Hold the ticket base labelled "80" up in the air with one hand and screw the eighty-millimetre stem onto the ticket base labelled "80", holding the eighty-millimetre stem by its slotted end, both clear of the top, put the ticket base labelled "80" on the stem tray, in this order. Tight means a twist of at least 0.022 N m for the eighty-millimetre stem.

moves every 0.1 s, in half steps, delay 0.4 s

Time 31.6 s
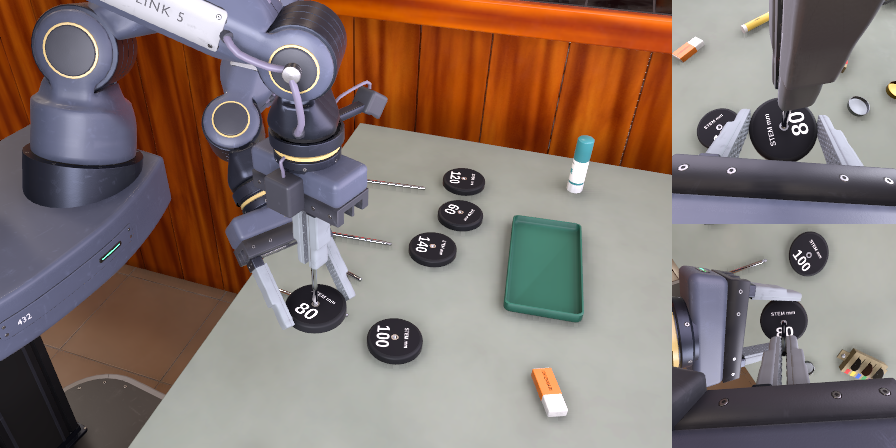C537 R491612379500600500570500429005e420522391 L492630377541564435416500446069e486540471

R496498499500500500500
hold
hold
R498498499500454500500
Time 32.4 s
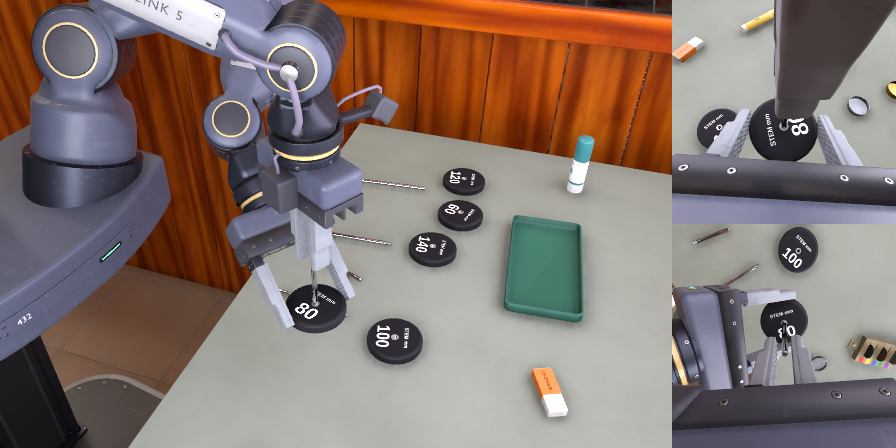C537 R490612379500600500565500424015e419522392 L492630377541565435416500446069e486540470

R496498499500388500500
R498498499500390500500e503496467
R497498501500390500500
R497498501500390500500
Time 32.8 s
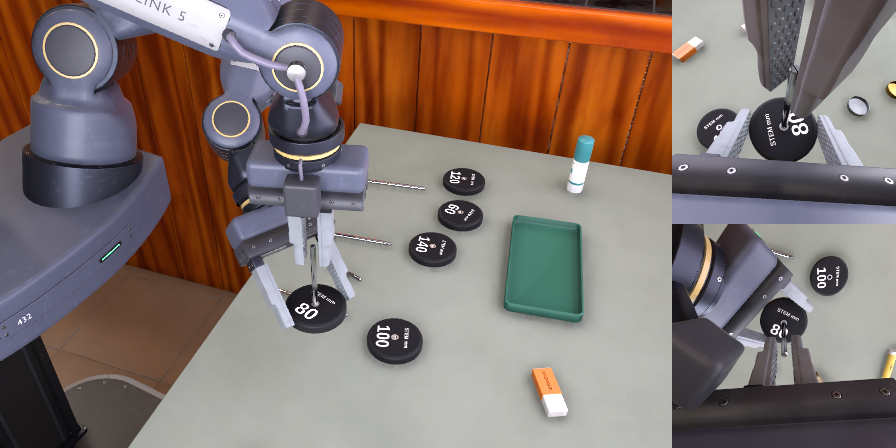C537 R491612379500600500600500497015e419520384 L492630377541565435416500446069e486540470

R496500499502388501500
R496500499502390501500
R498498499500388500500
R498498499500388500500
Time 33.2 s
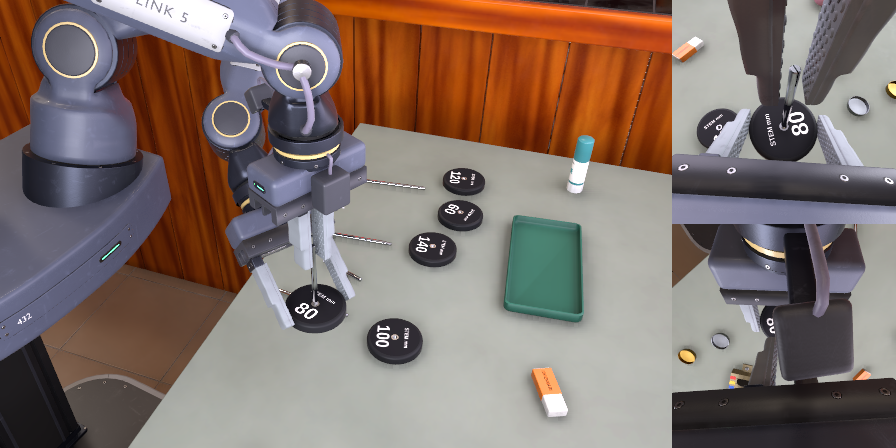C537 R491612379500600499570500572015e420518377 L492630377541565435416500446069e486540470

R498498499500388500500
R496498499500388500500
R496498500500388500500
R497500501500388500500
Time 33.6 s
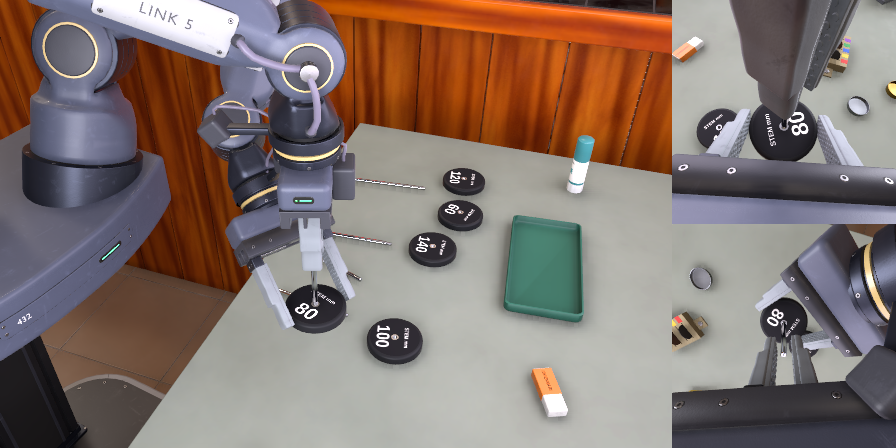C537 R491612379500600500494500600015e421519368 L492630377541565435416500446069e486540470

R498500499501386498500e507510473
R498498499500388500500
R496498500500388500500
R496498500500390500500
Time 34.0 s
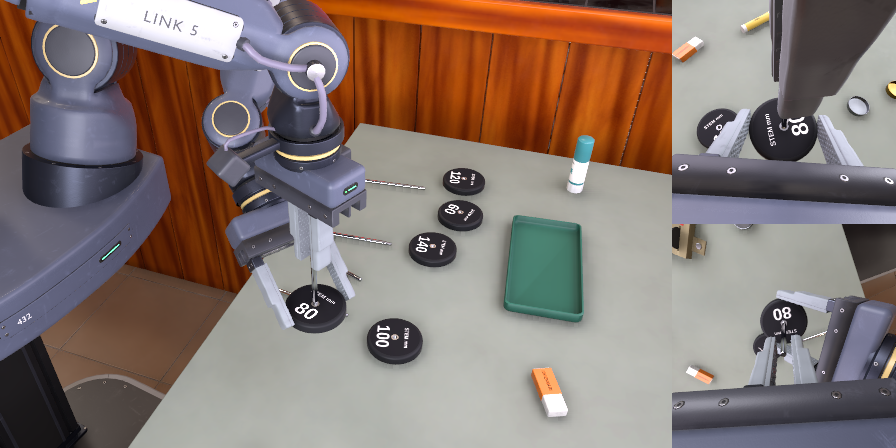C537 R490612379500600500422500562015e422520360 L492630377541565435416500446069e486540470

R496500499500390500500
R498500499500388500500
R498498499500388500500
R498498499500388500500
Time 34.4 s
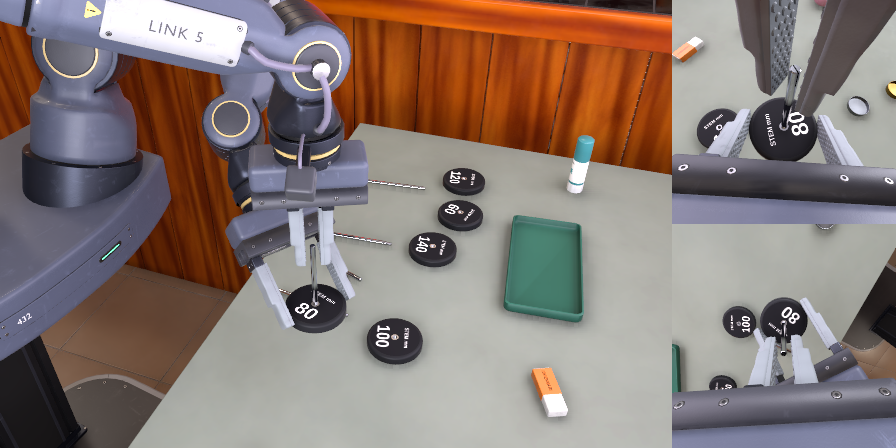C537 R490612379500600500401500484015e423522354 L492630377541565435416500446069e486540470

R498498499500388500500
R497498501502386501500
R496498499502398501500
R496500499500436500500
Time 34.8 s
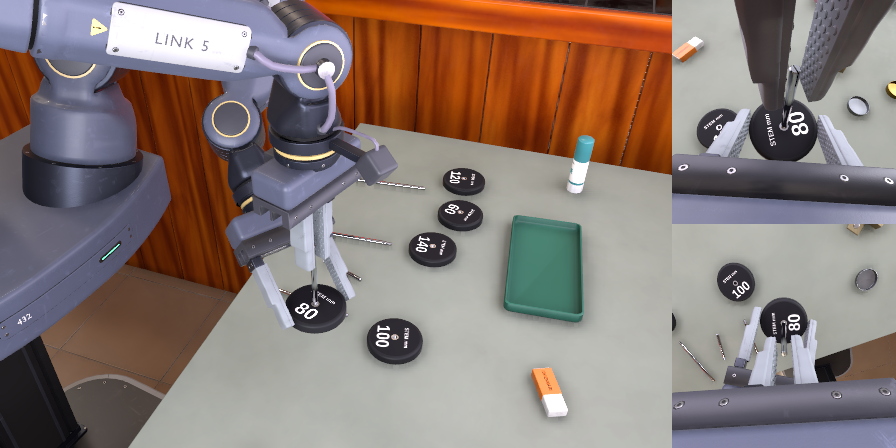C537 R491612379500600500445499416015e424525348 L492630377541565435416500446069e486540470

R497500501501476498500
R497498501
R498498499500500500485
hold
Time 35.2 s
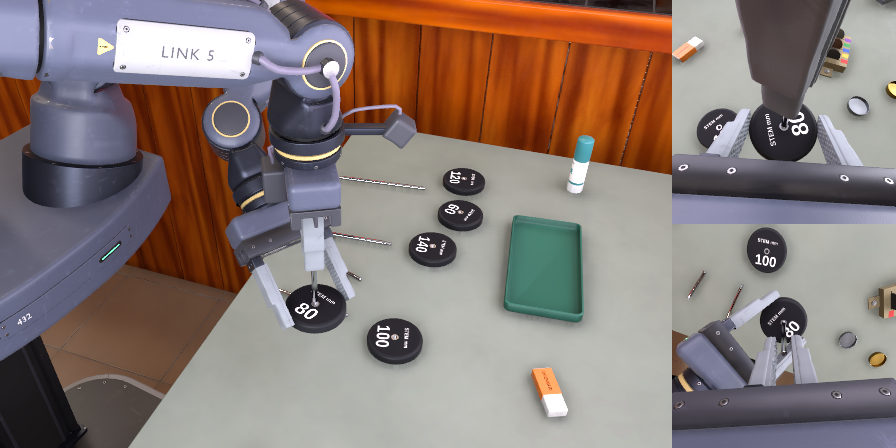C537 R491612379499600500520500402015e425529342 L492630377541565435416500446069e486540470

hold
hold
hold
hold
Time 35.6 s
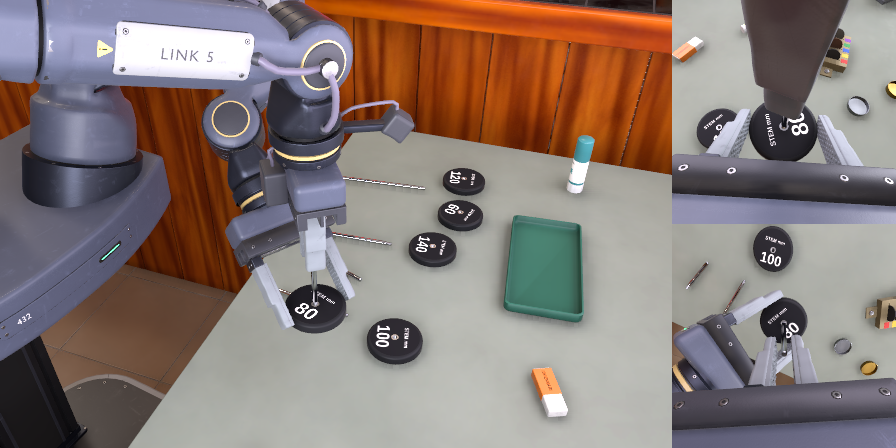C537 R491612379500600500524500403015e425530342 L492630377541565435416500446069e486540470

hold
hold
R496498499500546500500
R496498499500592500500
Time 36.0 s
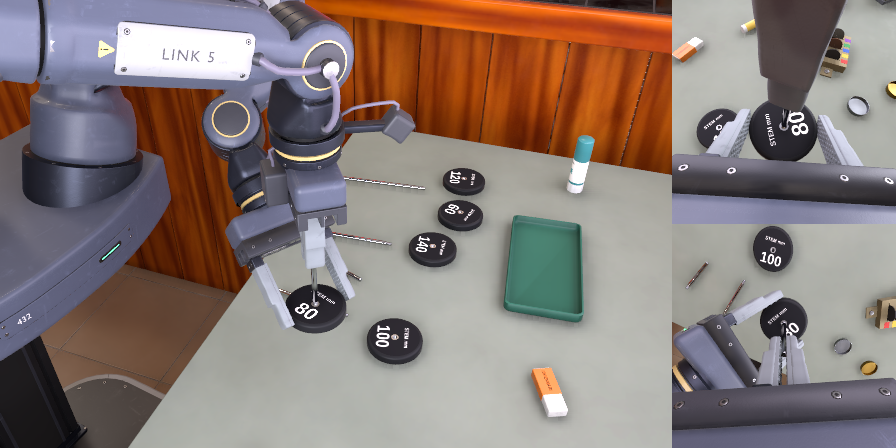C537 R491612379500600500524500403004e426530342 L492630377541565435416500446069e486540471

R497498501498610499500
R497498501498612499500
R497498501500610500500
R498498499500610500500
R498498499500614500500
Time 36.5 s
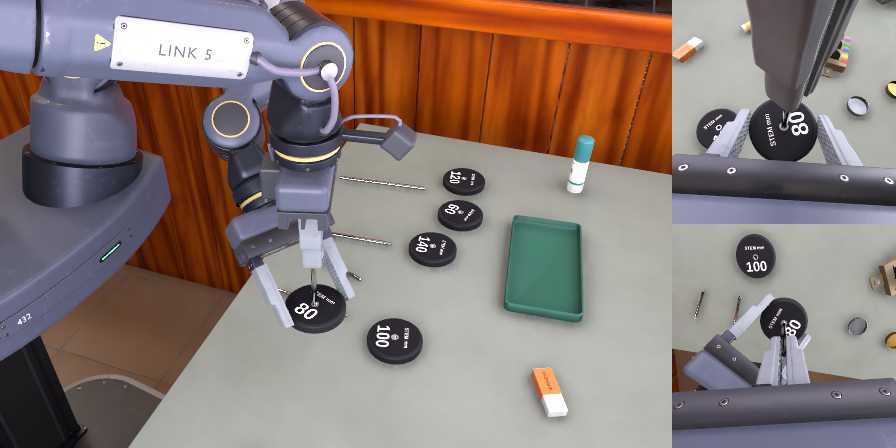C537 R491612379500600500480500402004e425528343 L492630377541565435415500447069e486540470

R498498499500612500500
R496498500500610500500
R496498500500614500500
R497498501500612500500
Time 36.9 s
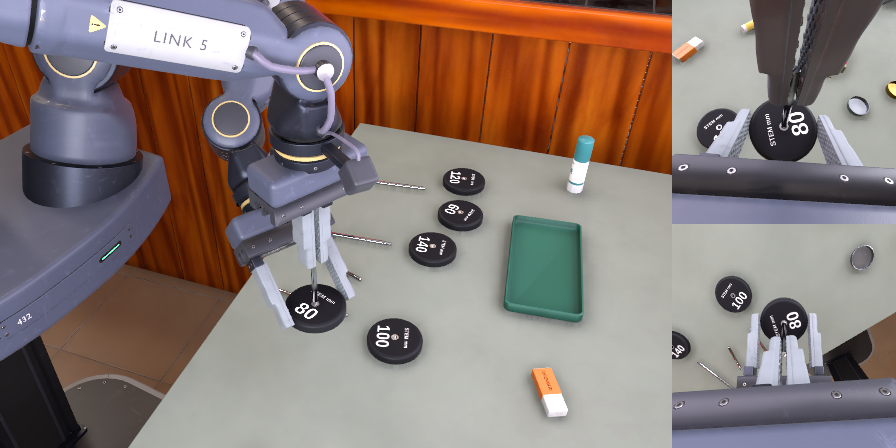C537 R491612379500600500414500449004e424525349 L492630377541565435416500446069e486540471

R498498499500610500500
R498498499500612500500e495490539
R498498499500610500500
R497498501500612500500
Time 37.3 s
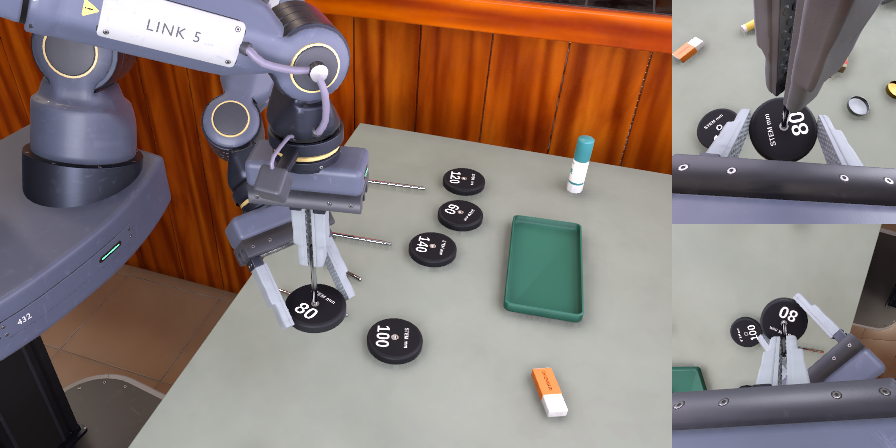C537 R491612379500600500404500529004e422522355 L492630377541565435416500446069e486540470

R498498499500614500500
R496498499500614500500
R496498499500612500500
R497498501498612499500
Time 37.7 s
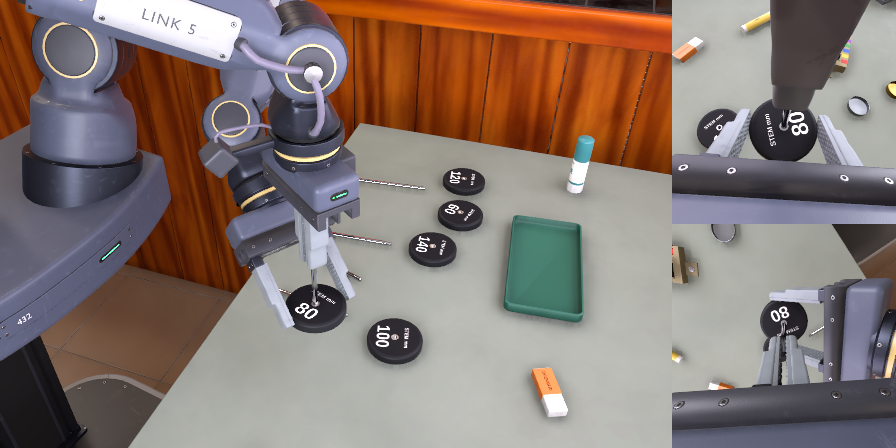C537 R491612379500600500457500590004e421519363 L492630377541565435416500446069e486540470

R497498501498612499500
R498498499500610500500
R496498499501612498500
R496498499501612498500
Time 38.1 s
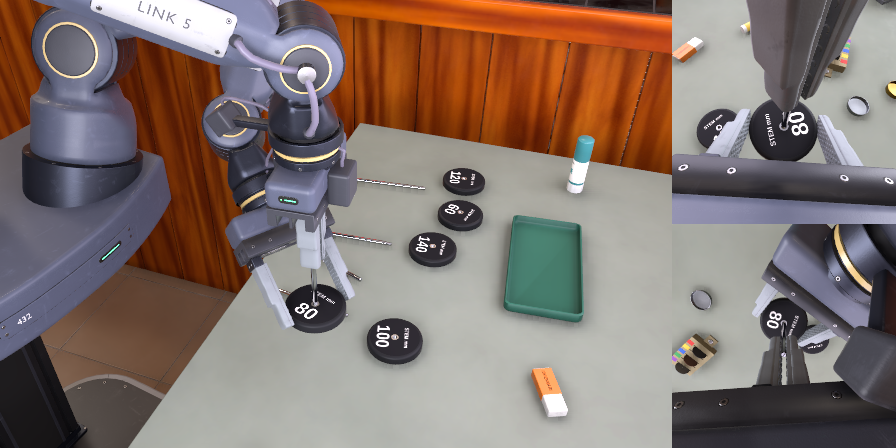C537 R491612379500600500539500592004e420518370 L492630377541565435416500446069e486540470

R498498499500612500500
R498498499500612500500
R498498499498612499500e500512548
R496496499498610499500
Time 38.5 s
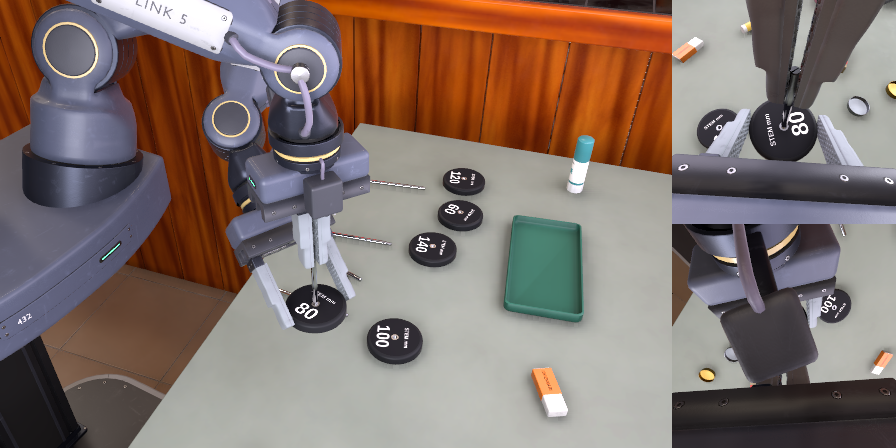C537 R491612379500600500594500533004e420519378 L492630377541564435415500447069e486540470

R496498499500604500510
R498498499500566500500
R498498499498524499500
hold
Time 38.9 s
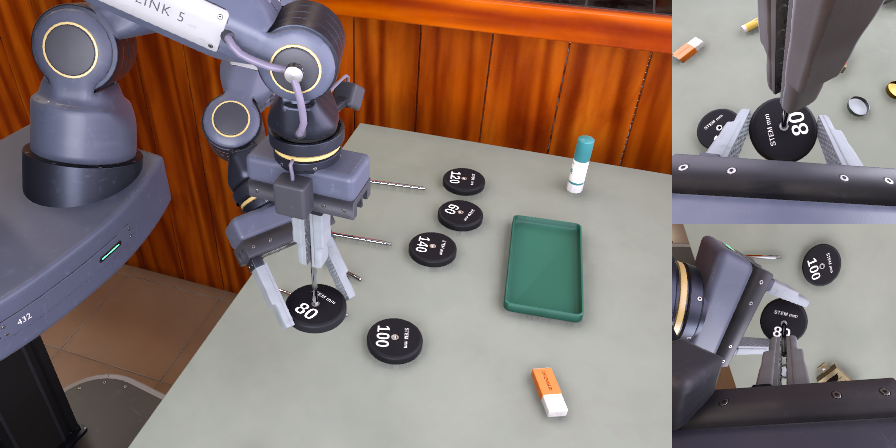C537 R491612379500600500588500452004e420520387 L492630377541565435416500446069e486540470

hold
R496498499500498500500
hold
hold
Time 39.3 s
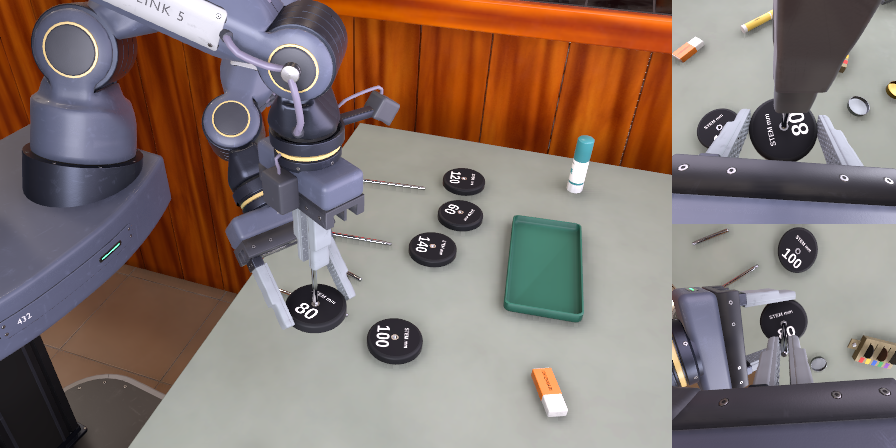C537 R491612379500600500562500421014e420522392 L492630377541565435416500446069e486540470

R498498499500454500500
R498498499500408500500
R496498499500390500500
R496498500500388500500
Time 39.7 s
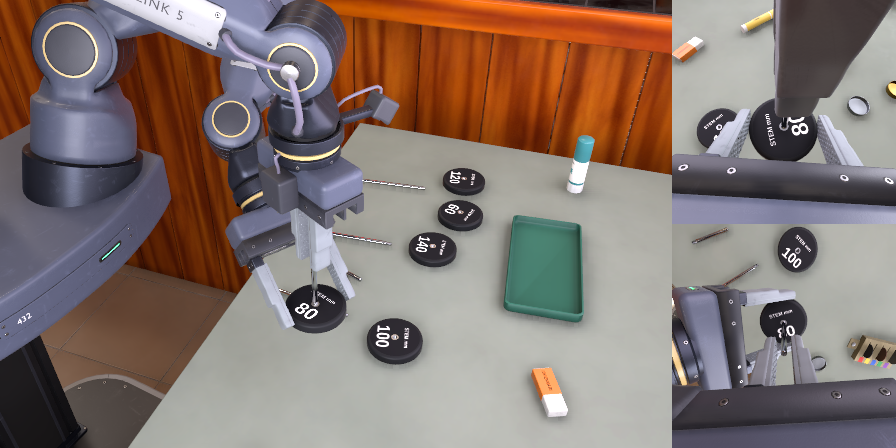C537 R491612379500600500562500422014e419522392 L492630377541565435416500446069e486540470

R498498499500388500500
R498500499500388500500
R498498499502388501500
R496498499502390501500
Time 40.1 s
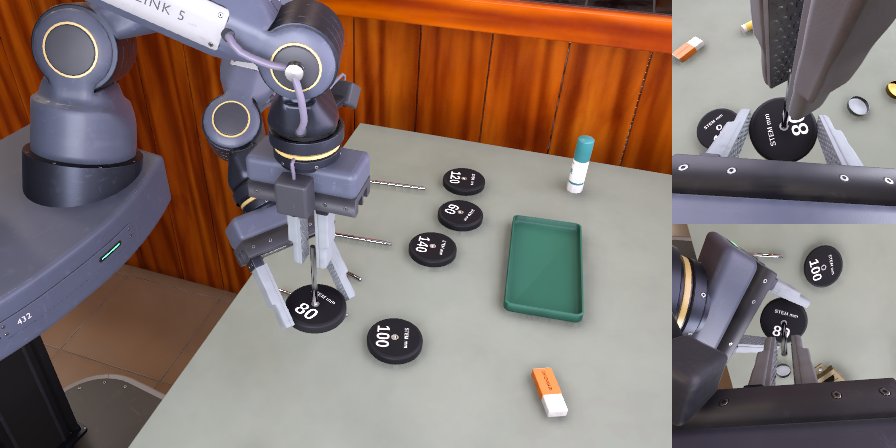C537 R491612379500600499597500476014e419520387 L492630377541565435416500446069e486540470

R496498499500390500500
R496498500500386500500e504500469
R497498501500386500500
R498498499501388498500
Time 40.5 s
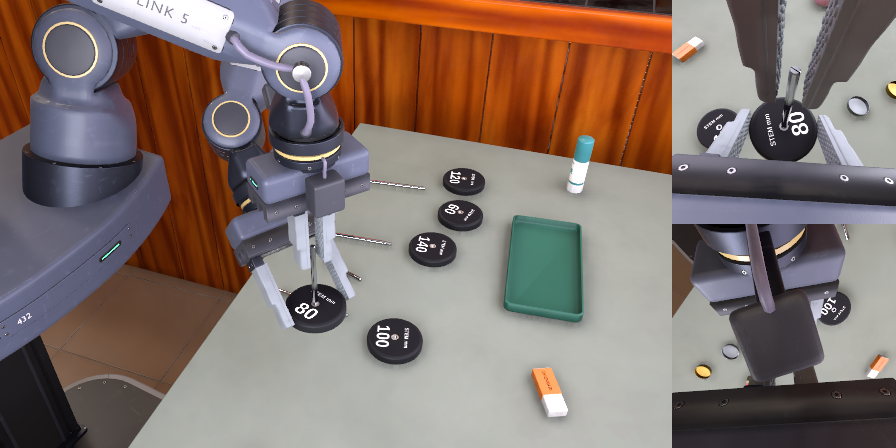C537 R491612379500600500584500555014e420519378 L492630377541565435416500446069e486540470

R498500499501390498500
R496500499500388500500
R496498499499390502500
R498498499500388500500
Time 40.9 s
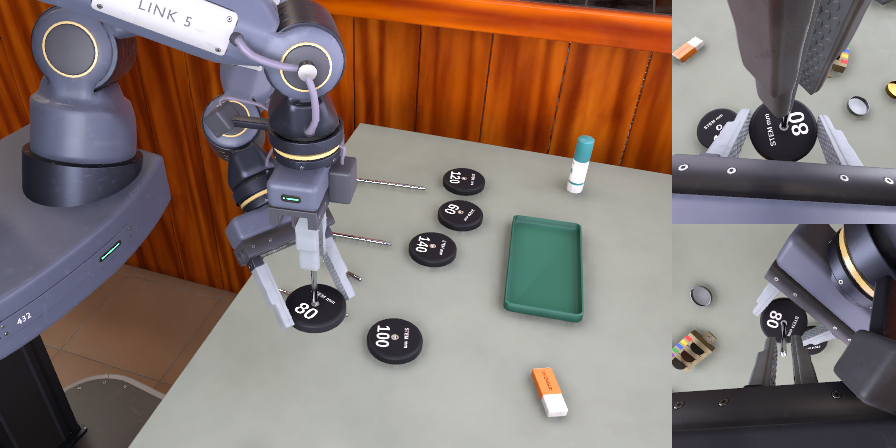C537 R491612379500600500515500599014e420518370 L492630377541565435416500446069e486540470

R497498501500388500500
R496498500500390500500
R496498499500390500500
R496500499500390500500
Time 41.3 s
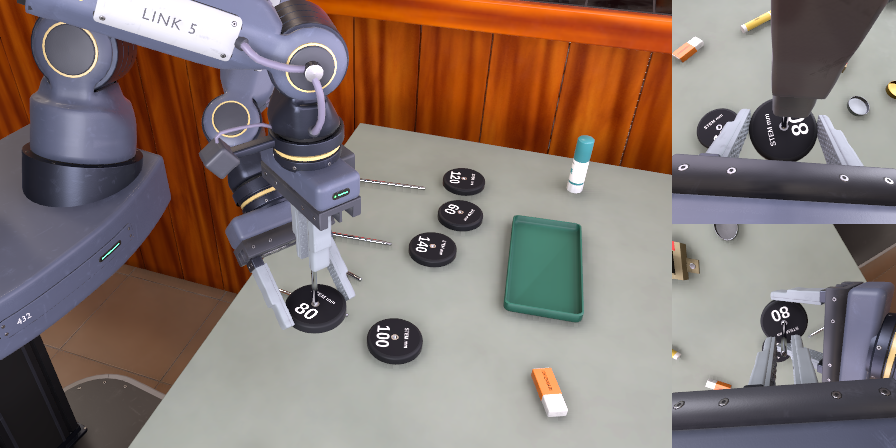C537 R491612379500600500436500577014e421519362 L492630377541565435416500446069e486540470

R498500499500388500500
R498500499500388500500
R498498499500388500500
R497498501501388498500
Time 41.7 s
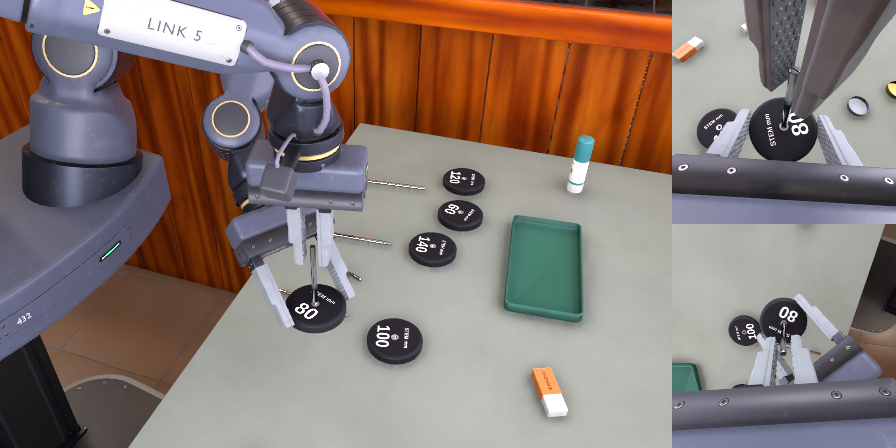C537 R490612379499600500400499505014e422522355 L492630377541565435416500446069e486540470

R497498501501388498500
R496498499500388500500
R496498499500386500500
R498500499500396500500
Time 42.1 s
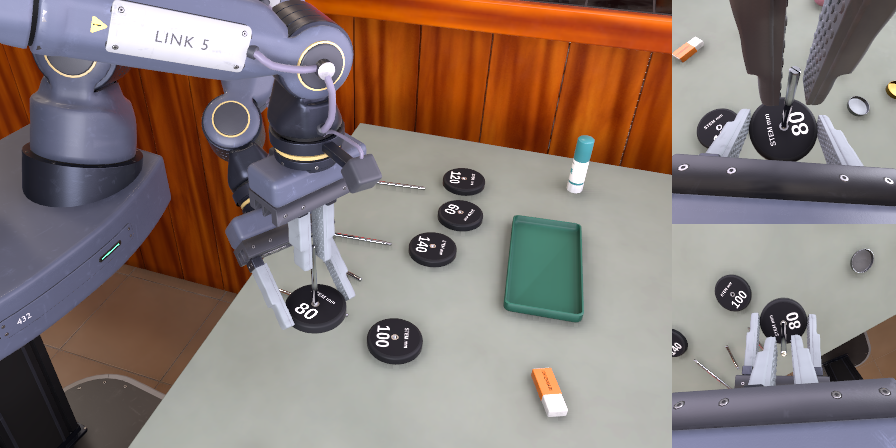C537 R491612379500600500429499429014e424525349 L492630377541565435416500446069e486540470

R498500499500436500500
R498498499500476500500
hold
R497498501500500500485
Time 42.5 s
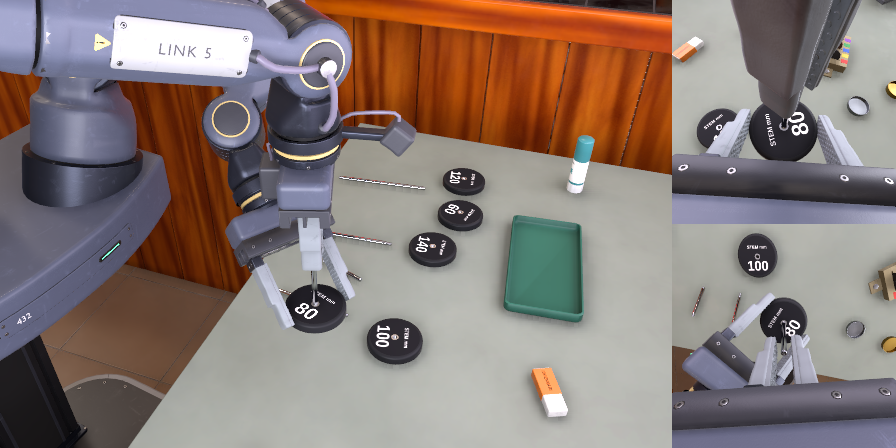C537 R491612379500600500505500400014e425528343 L492630377541565435416500446069e486540470

hold
hold
hold
hold
hold
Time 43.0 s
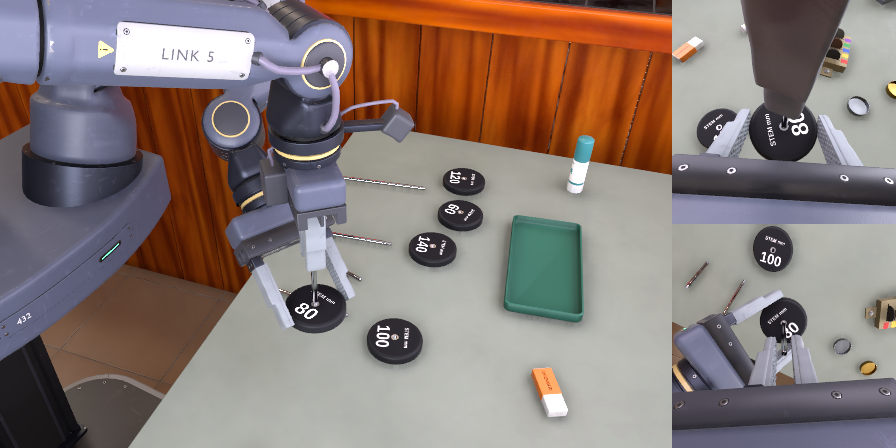C537 R491612379500600500524500403014e426530341 L492630377541565435416500446069e486540470

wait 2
R496500499500546500500
R496500499500594500500
R497498501500610500500
R497498501500612500500
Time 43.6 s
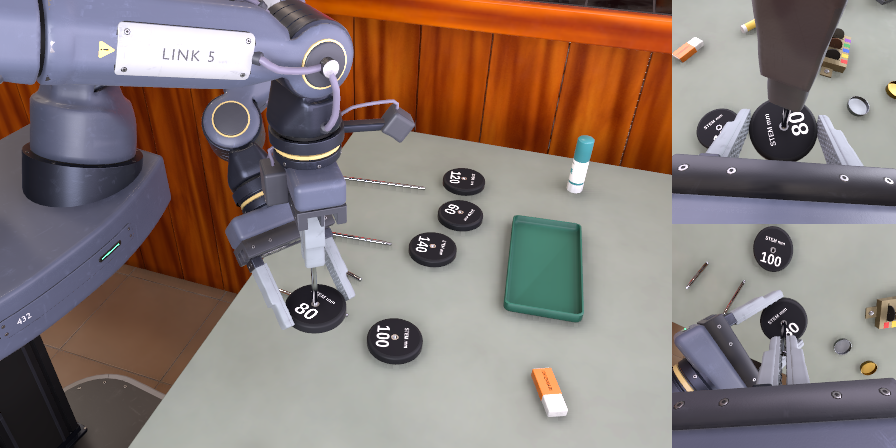C537 R491612379500600500524500403004e426530341 L492630377541565435416500446069e486540470

R497498501500610500500e493482534
R496498499500610500500
R496498499500610500500
R498498499500610500500
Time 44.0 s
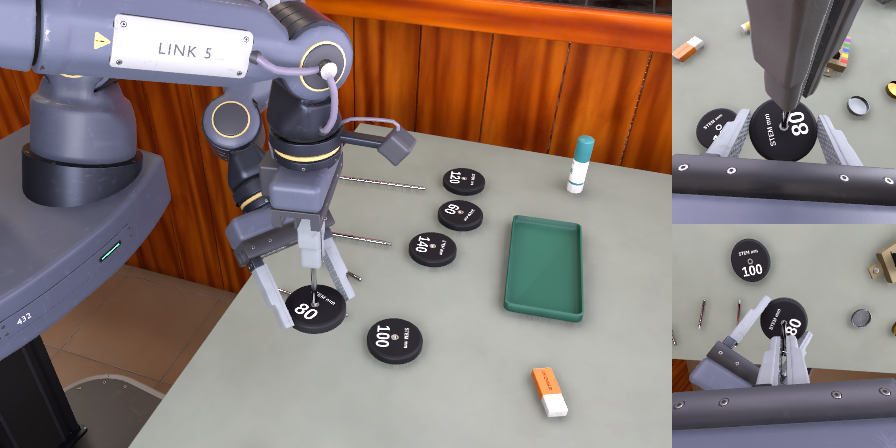C537 R491612379500600500470500405004e425527344 L492630377541565435416500446069e486540470

R498500499499612502500
R497498501500612500500
R497498501498612499500
R496498500500610500500
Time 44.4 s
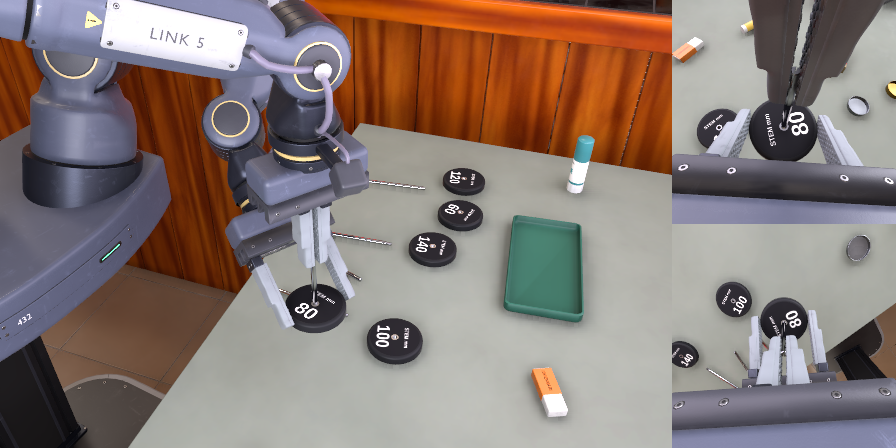C537 R491612379500600501409500458004e423523351 L492630377541565435416500446069e486540470

R498500499500610500500
R498498499500612500500
R498498499500614500500
R496498500500610500500
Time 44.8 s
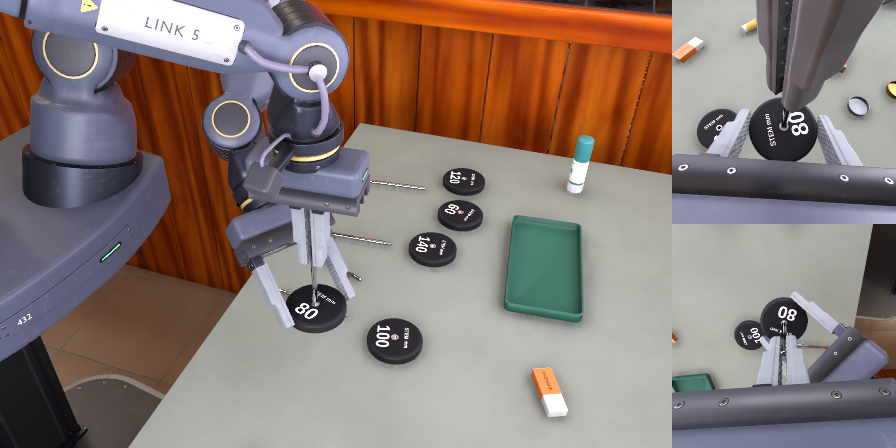C537 R491612379500600500408500540004e422521358 L492630377541564435416500446069e486540471

R496498499500610500500
R498498499500612500500
R498498499500610500500
R498498499500610500500
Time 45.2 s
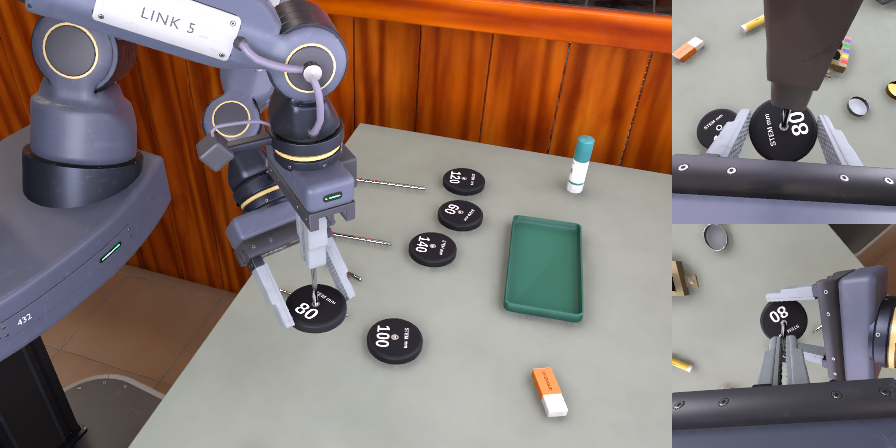C537 R491612379500600500468500595004e421519365 L492630377541565435416500446069e486540471

R496498499500612500500
R496498499500612500500e499504545
R497498501500610500500
R497498501498612499500
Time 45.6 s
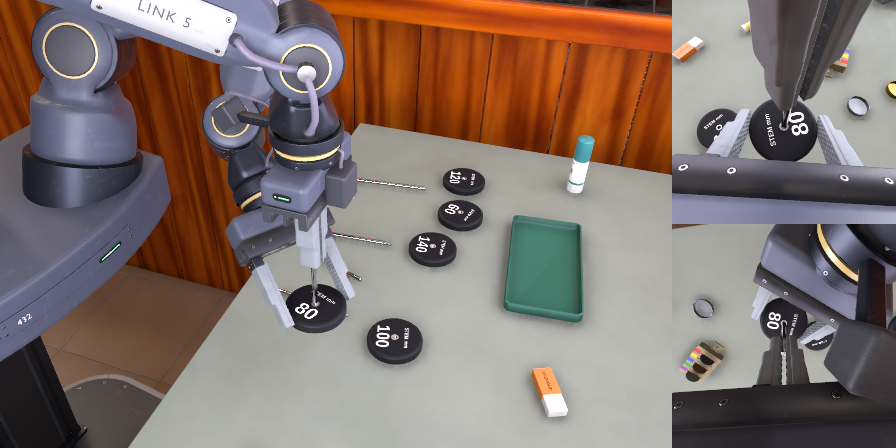C537 R491612379500600500549500587004e420519372 L492630377541565435416500446069e486540470

R496498499498612499500
R496498499500610500500
R498498499500610500500
R498498499498602499510
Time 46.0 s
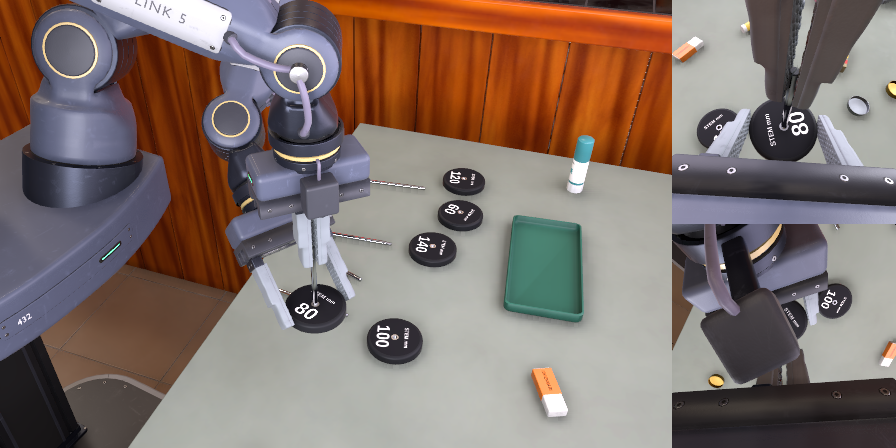C537 R491612379500600500597500523004e420519381 L492630377541565436416500446069e486540470

R498498499498566499500
R496498499500524500500
hold
hold
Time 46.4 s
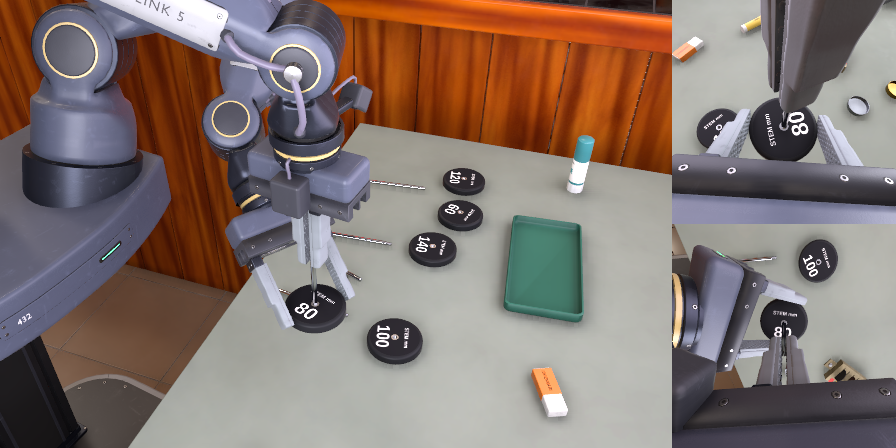C537 R491612379500600500583500444004e420521389 L492630377541565435416500446069e486540470

hold
hold
hold
R498498499500454500500
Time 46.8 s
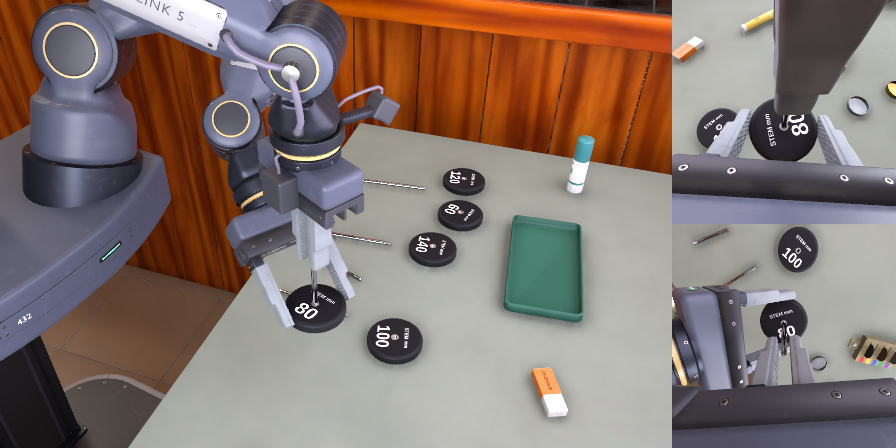C537 R491612379499600500562500422014e420522392 L492630377541565435416500446069e486540470

R498498499501408498500
R496498499501390498500
R496500500500386500500
R498500499500390500500
R498498499500390500500
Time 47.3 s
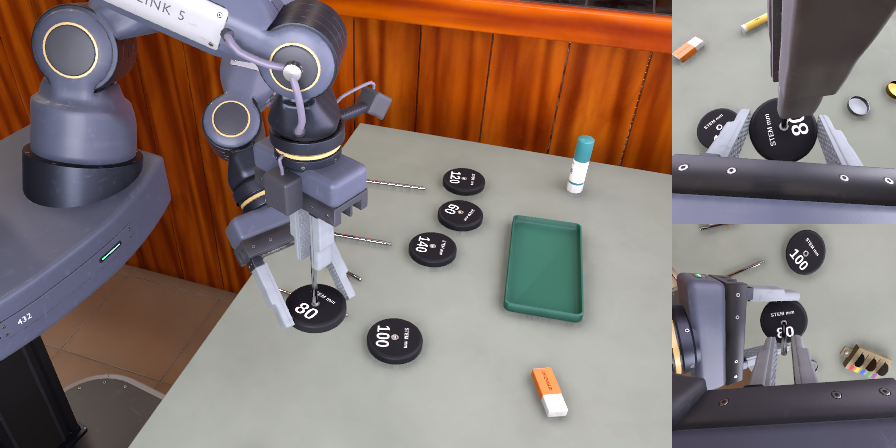C537 R491612379500600500578500438014e420522390 L492630377541565435416500446069e486540470

R496498499500390500500
R496498500500388500500
R498498499500388500500e504500469
R498498499500390500500
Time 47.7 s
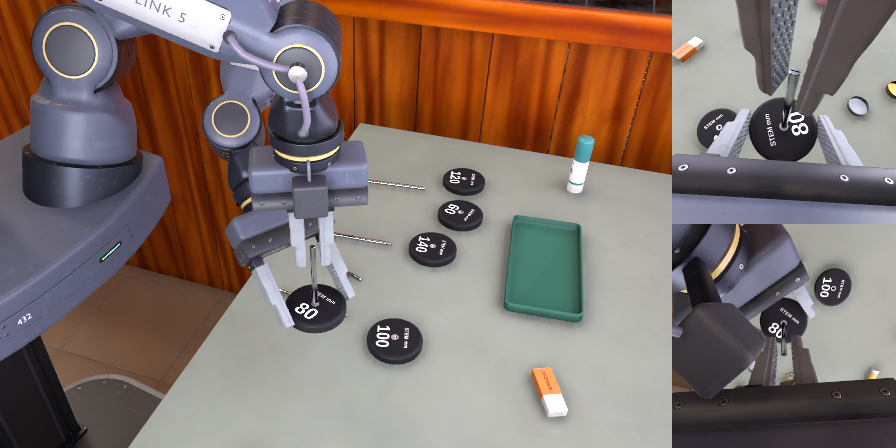C537 R491612379500600500599500517014e420519382 L492630377541565435416500446069e486540470

R498498499500390500500
R496498499500388500500
R496498499500388500500
R497498501500390500500
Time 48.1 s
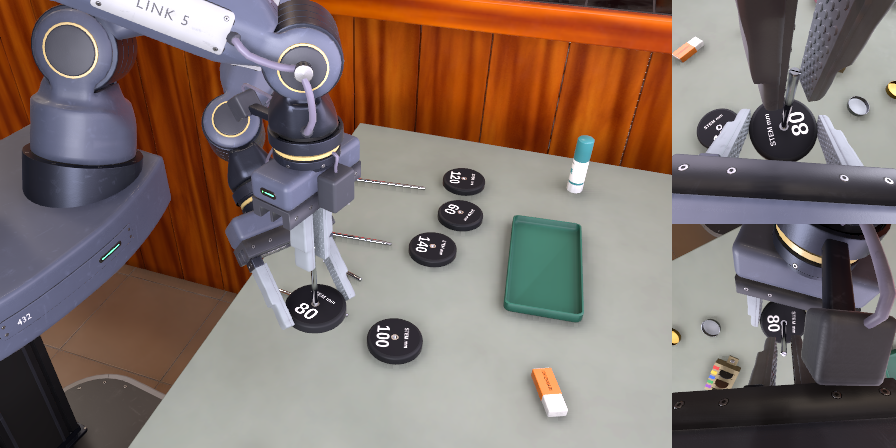C537 R491612379500600500554500584014e420518374 L492630377541565435416500446069e486540470

R497500501500386500500
R496500499500390500500
R496498499500390500500
R498498499500390500500
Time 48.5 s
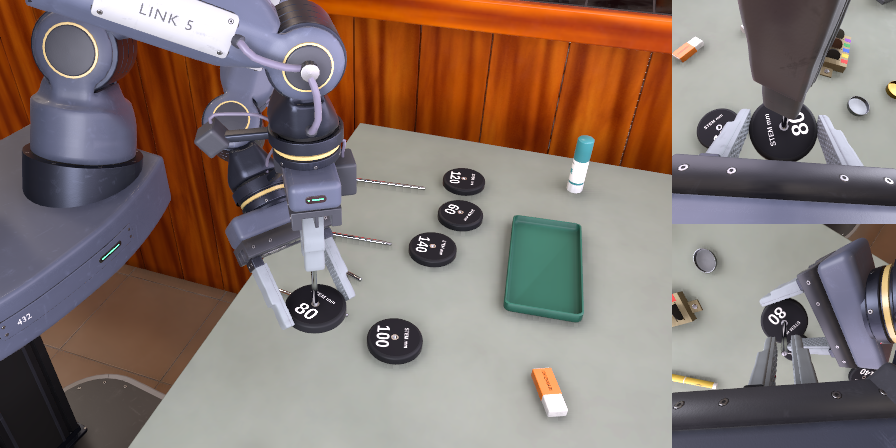C537 R491612379500600500473500596014e421519366 L492630377541565435416500446069e486540470

R498498499500386500500
R496498499500386500500
R497498501500388500500
R497500501500390500500
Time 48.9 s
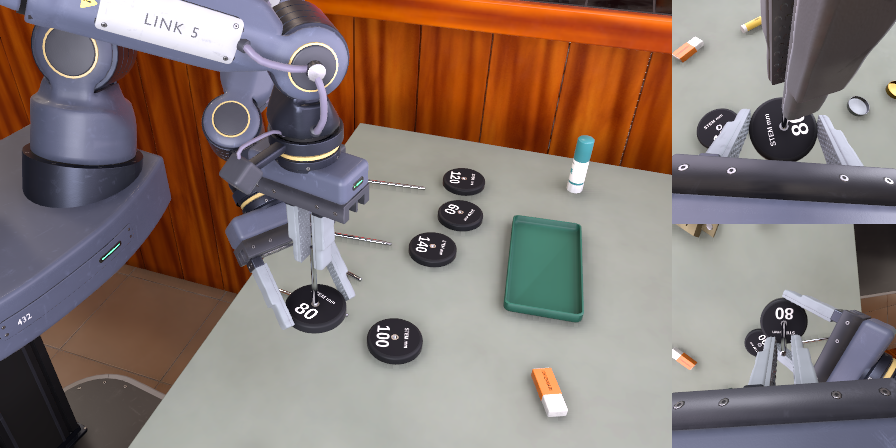C537 R491612379500600500411500546014e422521359 L492630377541565435416500446069e486540470

R498500499500390500500
R496500499500388500500
R496498499500390500500
R496498499500388500500
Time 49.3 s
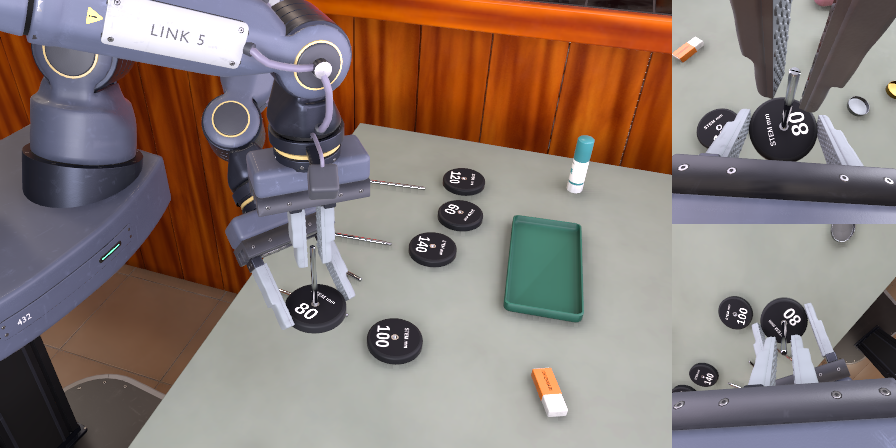C537 R491612379500600500407500463014e423523352 L492630377541565435416500446069e486540470

R498498499502390501500
R497500501502398501500
R497500501501436498500
hold
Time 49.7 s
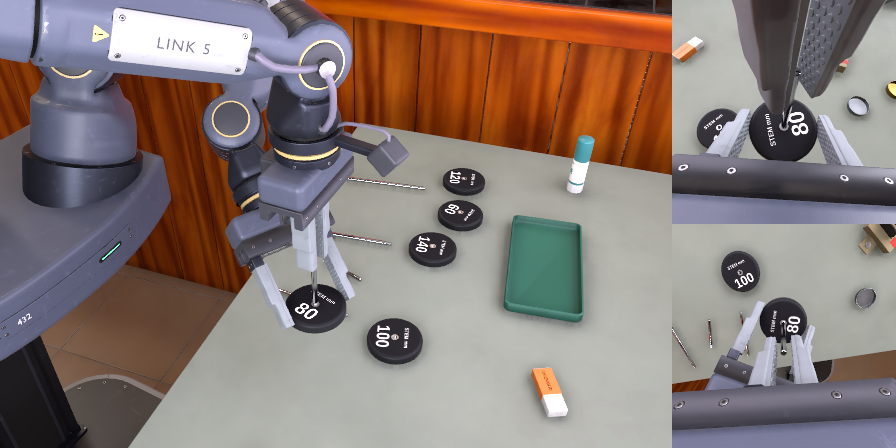C537 R490612379500600499465499406014e424527346 L492630377541565435416500446069e486540470

R498496499500496500500
R498498499500500500485
hold
hold
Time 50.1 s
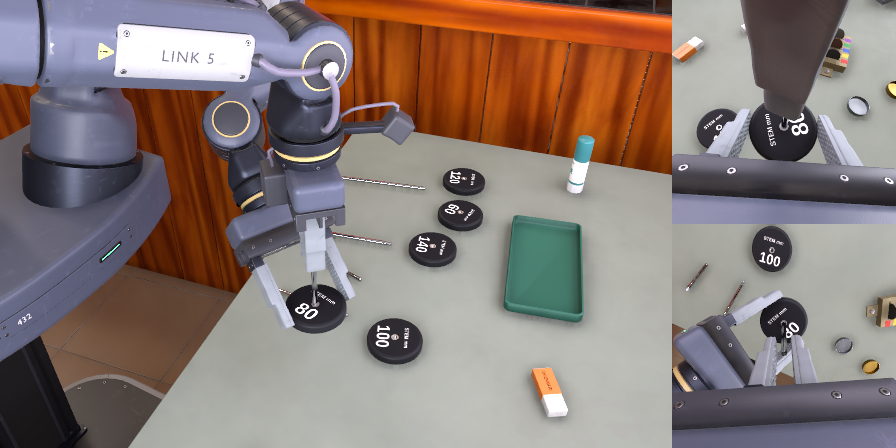C537 R490612379500600500524500403014e426530341 L492630377541565435416500446069e486540470

hold
hold
hold
hold
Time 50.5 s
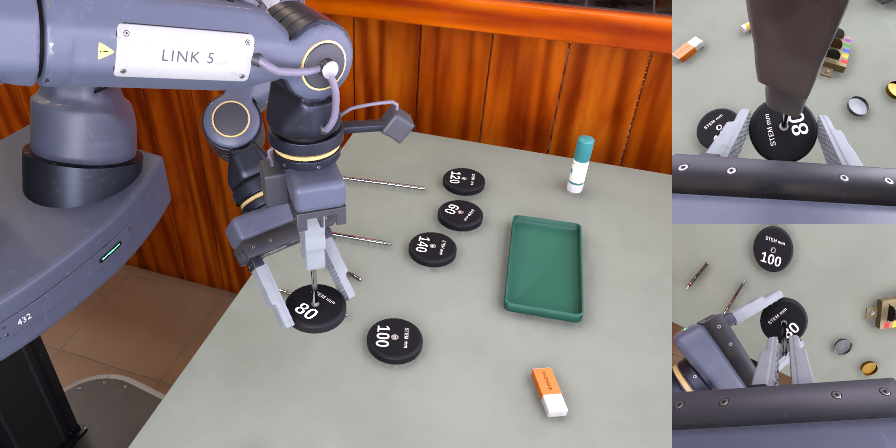C537 R491612379500600500524500403005e426530341 L492630377541565435416500446069e486540470

hold
R498498499500546500500
R498498499500592500500
R497498501500610500500
R497498501500612500500
R496498499500614500500
R498498499500614500500e495482535
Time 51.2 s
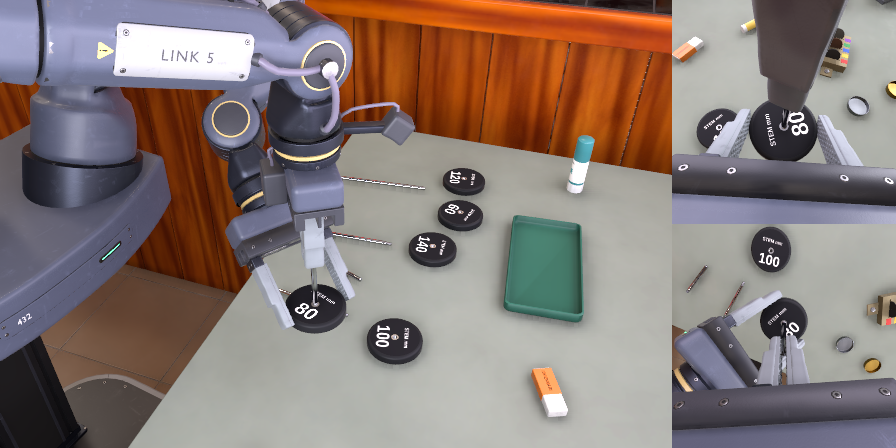C537 R491612379500600500511500401004e425530342 L492630377541565435416500446069e486540470

R498498499500612500500
R497498501500612500500
R496498500500612500500
R496498499500612500500
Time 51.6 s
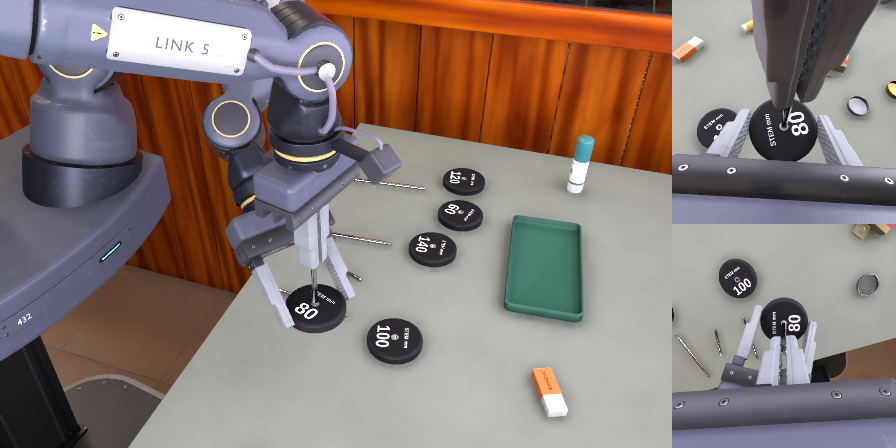C537 R491612379500600500434500425004e424526347 L492630377541565435416500446069e486540470

R498498499500610500500
R498498499500612500500
R498498499500612500500
R498498499500612500500
